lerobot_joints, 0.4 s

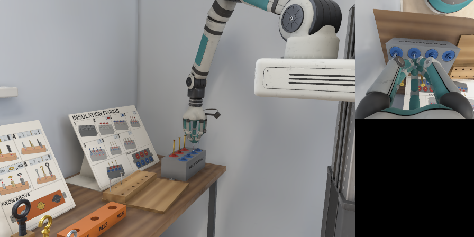R joints 42 57 94 0 28 -77, 464 -367 141, 0 0 -100, 82 57 0, 0, tips 0 -8 145, 8 -3 145, 5 5 145, -5 5 144, -7 -2 145. Torso joints 864. Base. Camera 99 858 432, 34 -93 -15, -94 -35 3
{"j1.pos": 42.3, "j2.pos": 57.2, "j3.pos": 94.3, "j4.pos": 0.1, "j5.pos": 28.4, "j6.pos": -77.5, "grip.pos": 0, "thumb_x.pos": 0.0, "thumb_y.pos": -8.0, "thumb_z.pos": 144.6, "index_x.pos": 7.7, "index_y.pos": -2.6, "index_z.pos": 145.3, "middle_x.pos": 4.7, "middle_y.pos": 5.4, "middle_z.pos": 144.7, "ring_x.pos": -4.6, "ring_y.pos": 5.5, "ring_z.pos": 144.0, "little_x.pos": -7.2, "little_y.pos": -2.0, "little_z.pos": 144.8, "t1.pos": 864.2, "forward.pos": 0.0, "left.pos": 0.0, "turn_left.pos": 0.0}

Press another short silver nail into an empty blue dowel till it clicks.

{"j1.pos": 42.4, "j2.pos": 59.9, "j3.pos": 92.7, "j4.pos": 0.1, "j5.pos": 27.4, "j6.pos": -77.5, "grip.pos": 2, "thumb_x.pos": 0.0, "thumb_y.pos": 5.7, "thumb_z.pos": 135.9, "index_x.pos": -8.0, "index_y.pos": 2.3, "index_z.pos": 135.4, "middle_x.pos": -7.2, "middle_y.pos": -10.4, "middle_z.pos": 130.9, "ring_x.pos": 4.2, "ring_y.pos": -8.2, "ring_z.pos": 132.4, "little_x.pos": 11.4, "little_y.pos": 4.0, "little_z.pos": 131.2, "t1.pos": 863.9, "forward.pos": 0.0, "left.pos": 0.0, "turn_left.pos": 0.0}
